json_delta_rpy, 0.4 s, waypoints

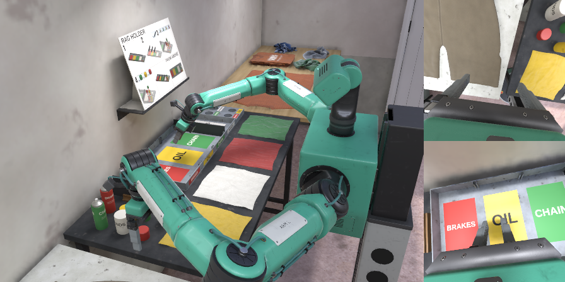R 757 -279 113, 47 0 -88, 0 -100 0, 28. L 495 424 229, 0 0 -100, 0 -100 0, 110. Base. Camera 29 1098 922, 33 -82 -47, -93 -36 -3

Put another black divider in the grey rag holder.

{"right": {"position": {"x": 1.8, "y": 164.7, "z": -1.3}, "rotation": {"roll": 0.2, "pitch": 1.6, "yaw": -0.1}}, "left": {"position": {"x": 0.0, "y": 0.5, "z": -0.3}}, "base": {"forward": 0.1, "left": 0.1, "turn_left": 0.0}}
